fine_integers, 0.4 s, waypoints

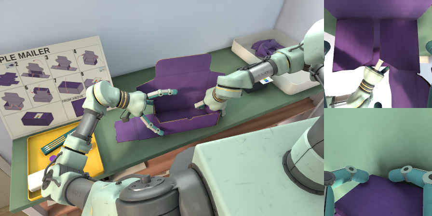R 502 -125 17, 48 -6 -88, -74 51 -44, 36, tips 0 -25 133, 24 14 134, -22 13 133. L 472 87 83, -2 -86 -50, 87 23 -44, 142, tips 0 91 141, 79 -45 142, -78 -45 142. Base. Camera -54 230 665, 67 -18 -73, -26 -97 0
50177,-12542,1685,-13150,23632,-4100,3603,0,-2507,13253,2353,1442,13411,-2195,1272,13254,47203,8691,8269,11999,20408,-11910,14210,0,9078,14145,7864,-4529,14174,-7803,-4517,14205,0,0,0

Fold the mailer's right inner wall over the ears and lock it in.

50189,-12532,1872,-13140,23582,-4093,3742,0,-2803,13253,2407,1386,13237,-2453,1432,13258,47199,8739,8282,12003,20406,-11904,14210,0,9079,14141,7853,-4528,14183,-7810,-4489,14222,-1,-7,2
